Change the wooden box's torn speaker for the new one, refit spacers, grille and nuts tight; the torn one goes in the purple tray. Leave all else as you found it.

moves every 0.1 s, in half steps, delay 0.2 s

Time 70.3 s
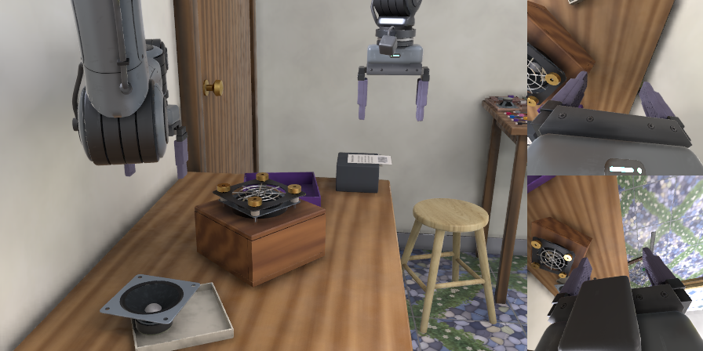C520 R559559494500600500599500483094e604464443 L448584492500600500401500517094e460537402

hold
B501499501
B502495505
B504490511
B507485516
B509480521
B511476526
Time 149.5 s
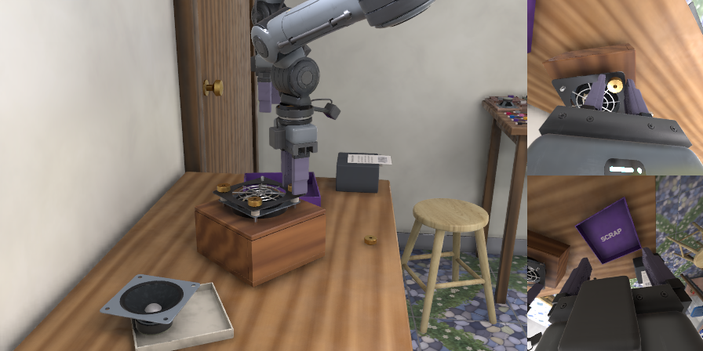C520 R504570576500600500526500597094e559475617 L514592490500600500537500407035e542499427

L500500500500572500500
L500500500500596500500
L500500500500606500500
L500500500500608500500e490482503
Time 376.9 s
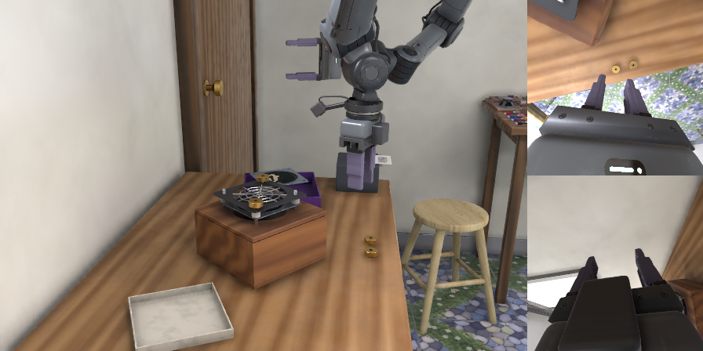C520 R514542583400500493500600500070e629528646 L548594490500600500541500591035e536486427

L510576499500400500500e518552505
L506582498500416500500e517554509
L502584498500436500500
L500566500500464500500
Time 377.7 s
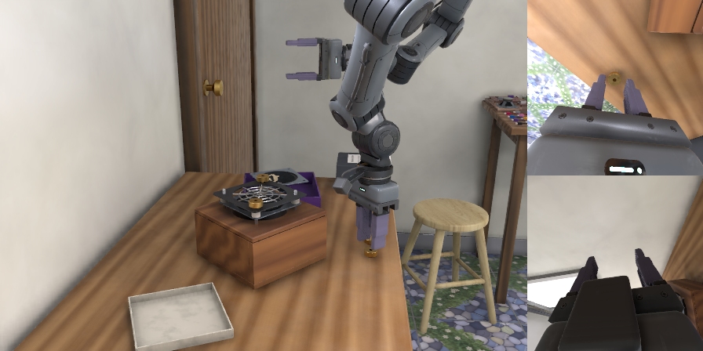C520 R514542584400500493500600500070e628528646 L552622489500600500454500589035e542504431

hold
L500508498
L502516498
L502520500
L500520500500500500465
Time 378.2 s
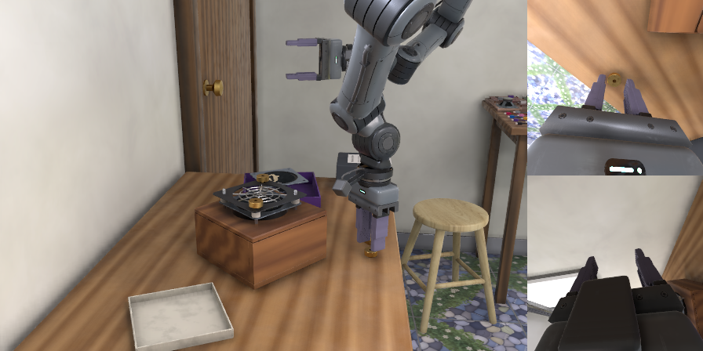C520 R514542583400500493500600500070e628528646 L552623489500600500455500589035e542505431

L500514500
L500506500
L500502500
hold
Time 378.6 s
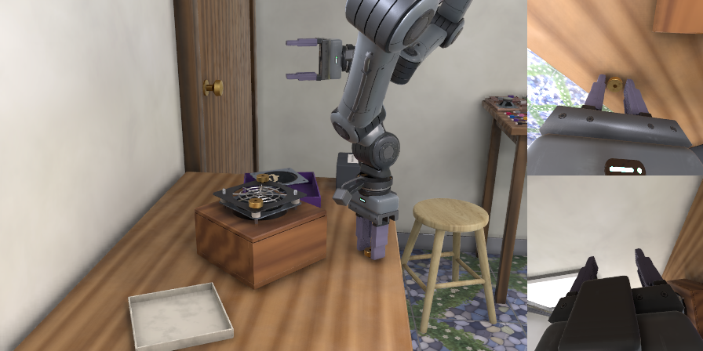C520 R514542583400500493500600500070e628528646 L552627489500600500454500589026e543507433

hold
L500496500
L500490500
L500480500
L500466500500494500500
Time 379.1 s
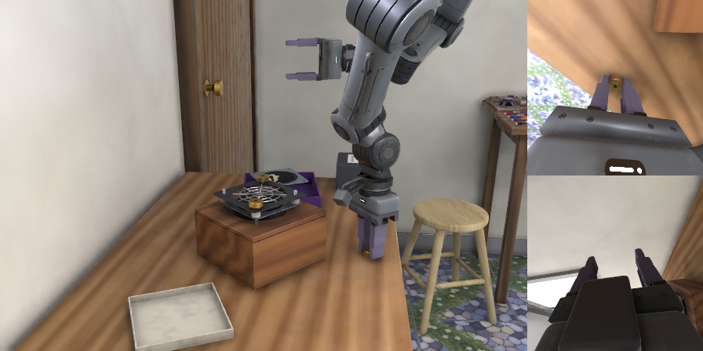C520 R514542584400500493500600500070e629528646 L552626489500600500455500589024e543506432

L498440500500472500500e498472478
L500420500500446500500e500466472
L500416500500422500500e504470470
L500424500498406498500e506480474
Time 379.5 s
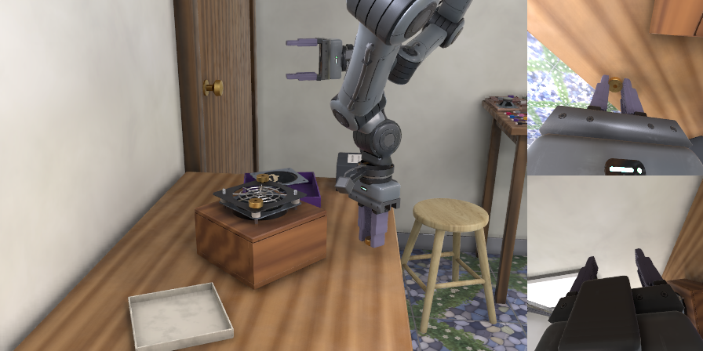C520 R514542584400500493500600500070e629528646 L552616489500600500441500581024e543501427

L498426500498398498500e504480478
L494428500500396500500e503478482
L484430499500396500500e501476486
L474434500498396498500e495474492
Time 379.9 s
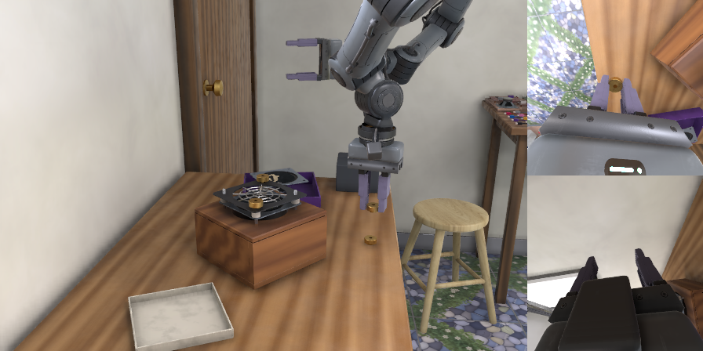C520 R514542584400500493500600500070e629528646 L552598489500600500402500522024e544496422

L458444499498396498500e492474495
L446456500500396500500e494478496
L436472499500398500500e488472501
L430484499500398500500e485472507
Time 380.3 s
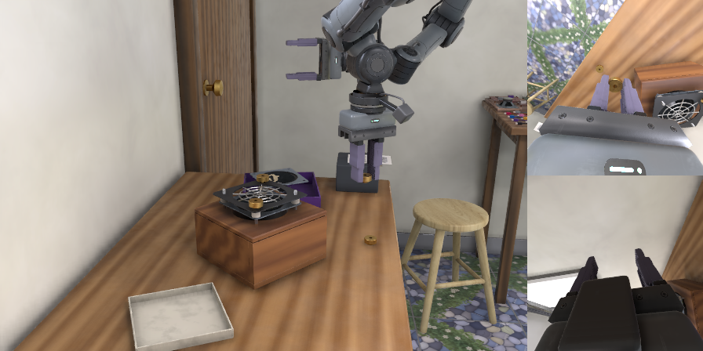C520 R514542584400500493500600500070e629528646 L544584489500600500416500445024e543490420

L426492498500398500500
L426498498500398500500
L426500498500410500500
L426500500500428502500
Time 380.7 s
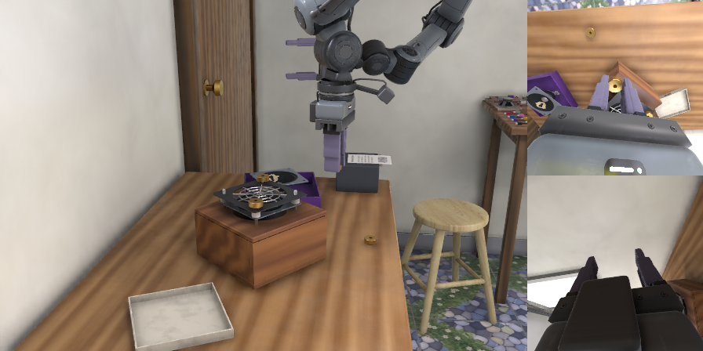C520 R514542584400500493500600500070e628528646 L528581488500600500480500402024e541487421

L444508500500456500500
L470516498500482500500
L490512499
L498504500
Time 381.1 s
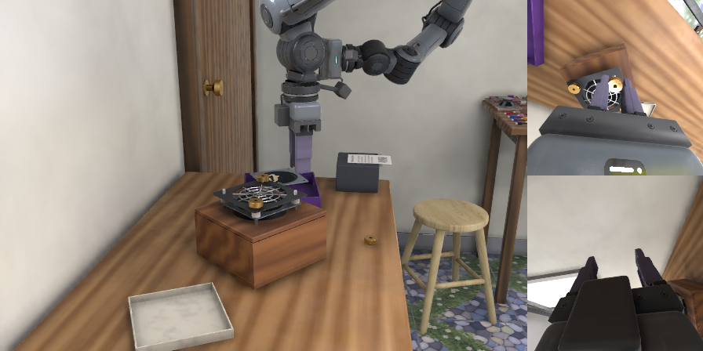C520 R514542584400500493500600500070e629528646 L515582488500600500525500403024e539488424

hold
hold
L500510500
L500520500
